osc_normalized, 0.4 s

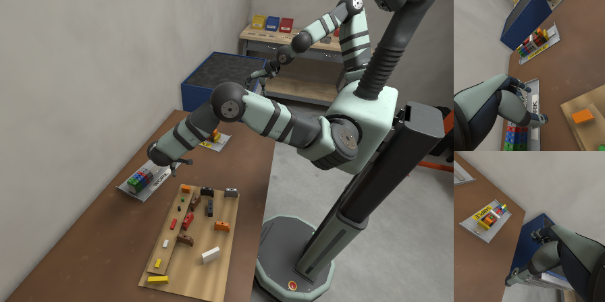R 460 -87 278, 0 0 -100, 100 0 0, 81, tips 13 -10 103, 18 89 104, 3 89 105, -11 90 102. L 532 370 109, -2 -2 -100, -67 75 0, 37, tips 13 -6 104, 13 -73 105, 5 -37 62, -8 -34 55. Base. Camera 72 726 718, 40 -62 -68, -82 -58 5

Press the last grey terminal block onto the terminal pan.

[0.000, 0.000, 0.000, 0.000, 0.000, 0.000, -1.00, 0.000, 0.000, 0.000, 0.000, 0.000, 0.000, 0.000, 0.000, 0.000, 0.000, 0.000, 0.000, -0.223, -0.089, -0.001, 0.006, -0.005, -0.446, 0.08, 0.000, 0.000, 0.000, 0.000, 0.000, 0.000, 0.000, 0.000, 0.000, 0.000, 0.000, 0.000, 0.000, 0.000, 0.000]
